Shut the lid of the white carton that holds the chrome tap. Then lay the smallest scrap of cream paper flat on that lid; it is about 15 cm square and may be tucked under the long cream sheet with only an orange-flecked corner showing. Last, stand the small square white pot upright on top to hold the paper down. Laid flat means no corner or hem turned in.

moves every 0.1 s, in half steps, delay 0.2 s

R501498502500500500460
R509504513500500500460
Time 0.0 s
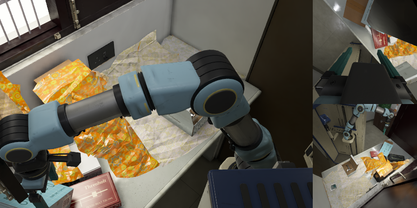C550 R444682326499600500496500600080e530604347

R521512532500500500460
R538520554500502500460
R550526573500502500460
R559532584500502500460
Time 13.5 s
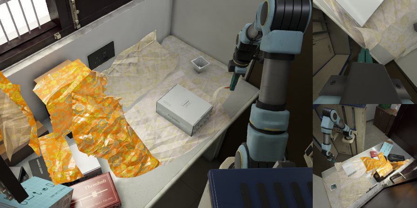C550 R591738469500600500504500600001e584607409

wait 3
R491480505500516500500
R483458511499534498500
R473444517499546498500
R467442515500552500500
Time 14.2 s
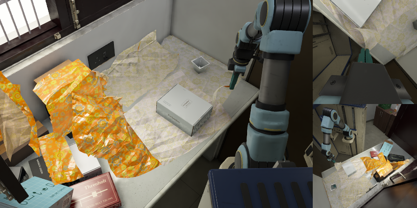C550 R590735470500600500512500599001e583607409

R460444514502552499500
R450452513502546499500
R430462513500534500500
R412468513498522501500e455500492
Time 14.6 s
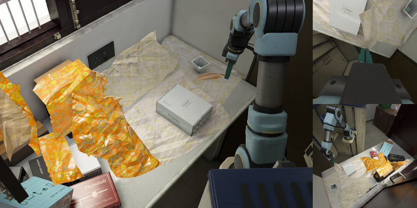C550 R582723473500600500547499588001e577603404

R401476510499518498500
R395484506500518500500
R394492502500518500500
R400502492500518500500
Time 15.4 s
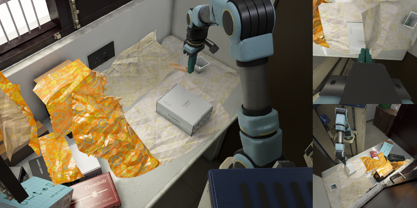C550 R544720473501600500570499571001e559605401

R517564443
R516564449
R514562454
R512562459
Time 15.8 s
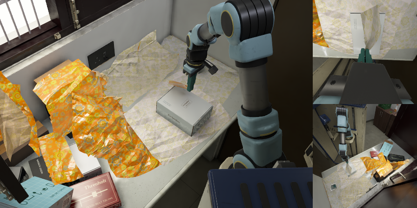C550 R546735460500600500571499571001e558604400

R512564464
R512564467
R509556470
R508546473
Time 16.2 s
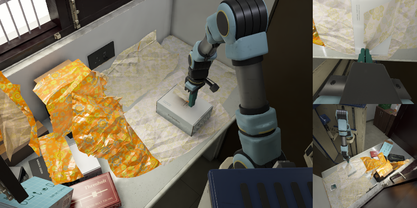C550 R548750451500600500571500571001e556609406

R506532481
R504520486
R503514489
R503514489
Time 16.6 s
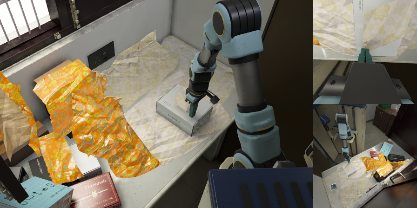C550 R549758447500600500571500571001e555612410

R503508494
hold
hold
hold
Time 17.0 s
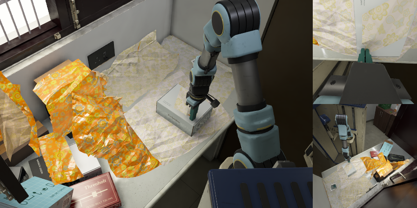C550 R550760445500600500571500571001e555613412

R499492498500500500540
R500480500500500500540
R501460502500500500540
R503444510500500500540
R507450544501502502540
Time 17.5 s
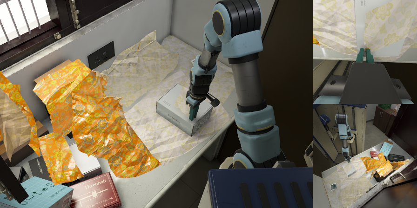C550 R550758445500600500571500571012e555612411

R516468582504506503540
R522486606504508503540
R523496610504508503500
R523500610505506504500
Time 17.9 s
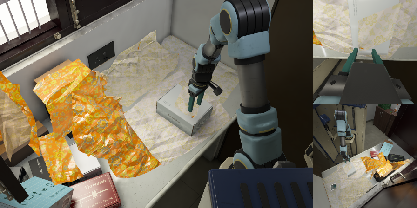C550 R552749455499600501572500569048e559608407

R523500610505506504500
R523500612505508504500
R521500611506508503500
R523500610506506503500
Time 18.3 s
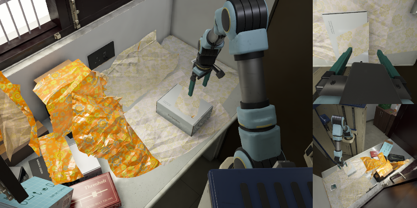C550 R557749479497600504576500565079e562616418

R523500610506506503500
R523500612506508503500
R521500611506508506500
R522506609506506506500
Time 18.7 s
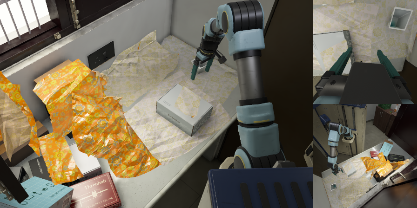C550 R562749503495600507579500561079e566626430

R523516608506506503500
R519534596505506502500
R518550581
R513550559
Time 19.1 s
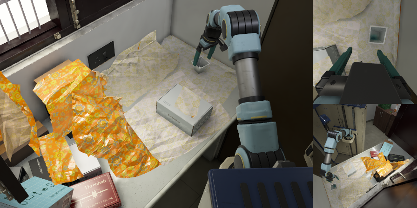C550 R567751527492599511582500557079e571643441

R508538536
R502520517
R500506504
hold
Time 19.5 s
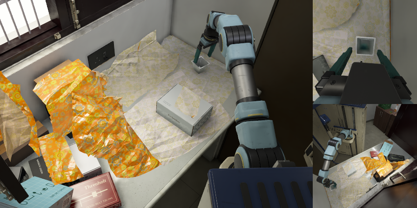C550 R570761540492599512583500556079e573661450

hold
hold
hold
hold
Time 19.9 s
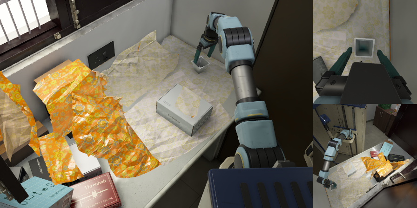C550 R570762541492599512583500556079e573663450

R499496498
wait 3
R498520496500498500500
R495540498500496500500
R494548501
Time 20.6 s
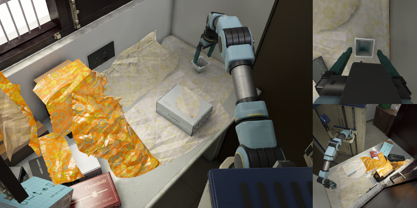C550 R570762541492599512583500556079e573662450

R495540503
R498522501501500502500
hold
R502498499
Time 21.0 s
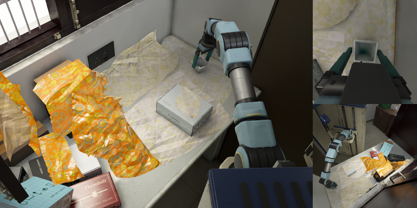C550 R569771541492599512582500557079e573669452

R499498498
R499498498500500500497
hold
hold
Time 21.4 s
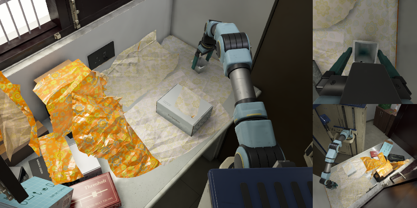C550 R569772541491599512582500557079e573670452

R502498499500500500497
hold
R502498499500500500497
hold
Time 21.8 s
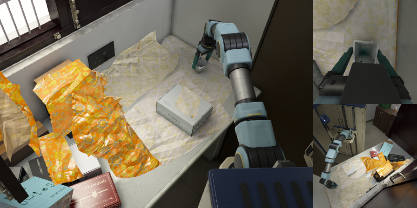C550 R569772541491599512582500557073e573670452

R499498498500500500497
hold
R499498498500500500497
hold
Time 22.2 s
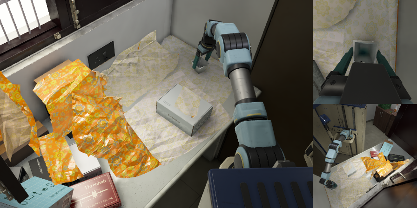C550 R569772541491599512582500557067e573670452

hold
R502494499500500500497
R501474497
R499448498
R498420496
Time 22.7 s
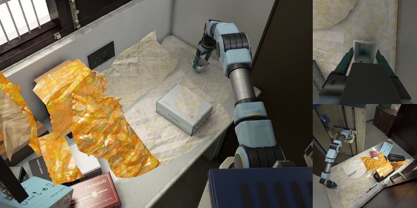C550 R569771541491599512582500557064e573670452

R497406490
R491402471e485414467
R483416446
R477444422
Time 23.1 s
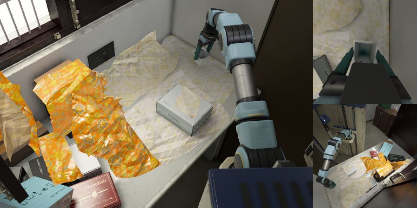C550 R568754539491599512582500557064e573659449

R471472402
R469490394
R468494393
R469494394
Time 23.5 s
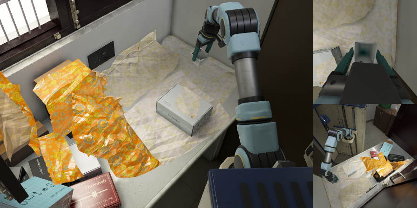C550 R562744522491599512582500557064e568637438

R466494394
R469494394
R469494394
R470494396
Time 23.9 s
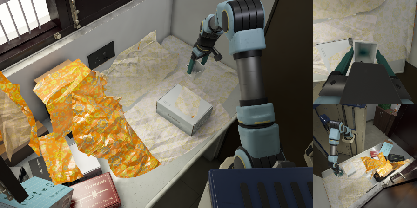C550 R555744499491599513582500557064e565622426

R471498398
R475508414
R480520433
R486528453
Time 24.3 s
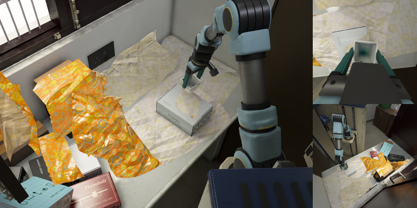C550 R548743478491599513582500558064e562612413

R492530468
R496526484
R499518494
R501510497
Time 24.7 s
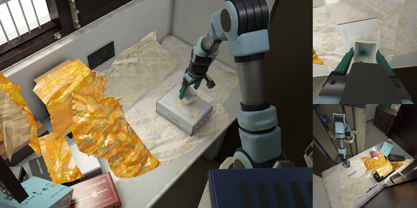C550 R545749469491599512582500558064e560611411

hold
hold
hold
R500498500
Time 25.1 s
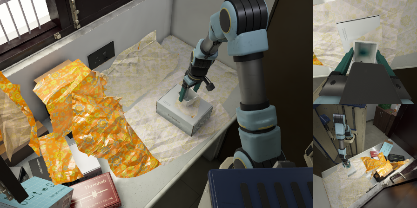C550 R545751468491599512582500558064e560612413

R500498500500500500516
hold
hold
hold
hold
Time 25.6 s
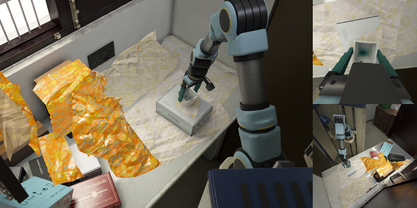C550 R545751468491599512582501558076e560612413

R503480496
R503456494
R508430485
R511414474
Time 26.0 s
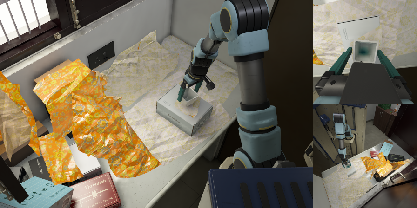C550 R545749468491599512582501558080e560611412

R513410461
R514416450
R511434453
R509454466
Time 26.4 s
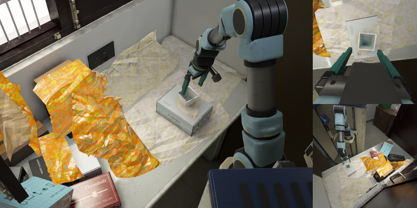C550 R547731461491599512582500558080e564602397

R506476481
R502490492
hold
hold
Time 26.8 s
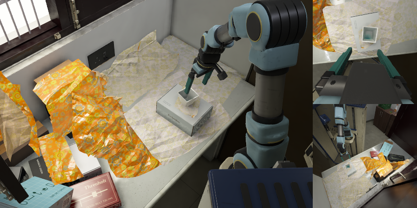C550 R549722455491599512582500558080e568596385

hold
hold
R501500502
hold
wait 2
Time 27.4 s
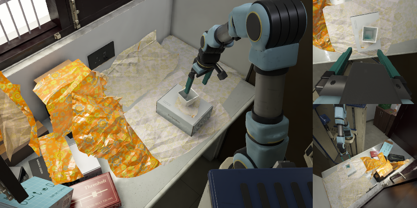C550 R549723455491599512582500558080e568596385

hold
hold
hold
hold
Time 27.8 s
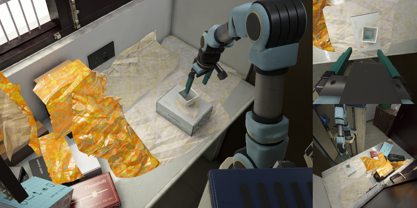C550 R549723455491599512582500558080e568596385

hold
hold
hold
hold
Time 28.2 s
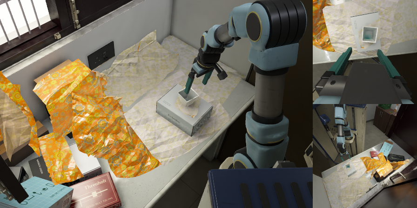C550 R549723455491599512582500558080e568596385

done
